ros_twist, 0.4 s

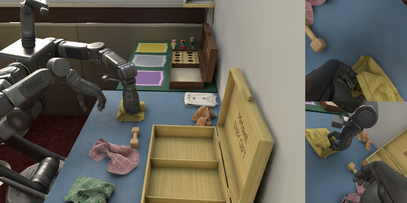R 425 -297 972, 0 0 -100, 92 39 0, 42, tips 15 18 124, 21 75 125, 4 75 125, -12 76 121, -28 78 109. L 544 -76 859, 1 72 -69, -7 69 72, 24, tips 15 -27 124, 21 -66 126, 4 -66 125, -12 -66 122, -28 -68 109. Base. Camera 767 -1340 1561, -8 88 -47, 100 8 -1

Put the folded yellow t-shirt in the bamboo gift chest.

right_twist: {linear: {x: 0.000, y: 0.000, z: 0.000}, angular: {x: 0.00, y: 0.00, z: 0.00}}
right_gripper: {position: 0.042}
right_thumb: {thumb_x: 0.000, thumb_y: 0.000, thumb_z: 0.000}
right_index: {index_x: 0.000, index_y: 0.000, index_z: 0.000}
right_middle: {middle_x: 0.000, middle_y: 0.000, middle_z: 0.000}
right_ring: {ring_x: 0.000, ring_y: 0.000, ring_z: 0.000}
right_little: {little_x: 0.000, little_y: 0.000, little_z: 0.000}
left_twist: {linear: {x: 0.001, y: -0.010, z: 0.010}, angular: {x: -0.05, y: 0.02, z: 0.00}}
left_gripper: {position: 0.024}
left_thumb: {thumb_x: 0.000, thumb_y: 0.000, thumb_z: 0.000}
left_index: {index_x: 0.000, index_y: 0.000, index_z: 0.000}
left_middle: {middle_x: 0.000, middle_y: 0.000, middle_z: 0.000}
left_ring: {ring_x: 0.000, ring_y: 0.000, ring_z: 0.000}
left_little: {little_x: 0.000, little_y: 0.000, little_z: 0.000}
cmd_vel: {linear: {x: 0.000, y: 0.000}, angular: {z: 0.000}}
